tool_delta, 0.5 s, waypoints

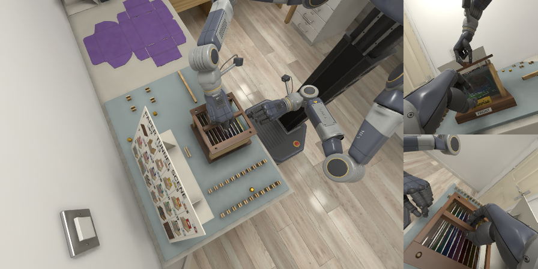R 68 628 275, 2 100 -1, 43 -2 -90, 8, tips 15 37 124, 24 60 125, 7 60 125, -10 42 56, -22 42 51. L 192 718 330, -72 68 -13, 58 70 40, 4, tips 15 -33 124, 16 -61 125, 7 -43 74, -10 -40 66, -21 -39 60. Base. Camera 813, -1 94 33, 100 1 0

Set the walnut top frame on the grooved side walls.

R500500507500500500492t504528488i497486495m499487494r501499500l501500500 L501500501499500500500t500499500i500499500m500500500r500499499l500500500 B500500500
